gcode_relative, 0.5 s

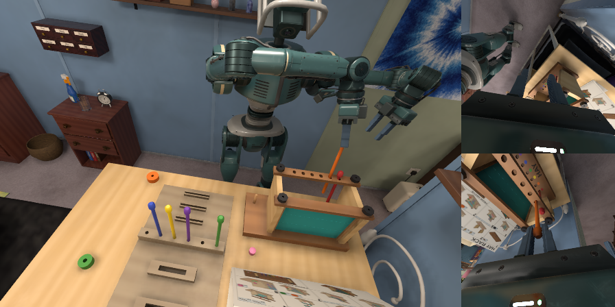R 427 137 332, 37 14 -92, -79 57 -23, 17. L 334 324 294, 2 -20 -98, 99 11 -1, 39. Base. Camera 869 -304 719, -71 15 -69, 12 99 9

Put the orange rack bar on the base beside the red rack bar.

T1 G91 G1 X17.7 Y-4.6 Z-73.6 A0.1 B0.6 C0.0 S0.0
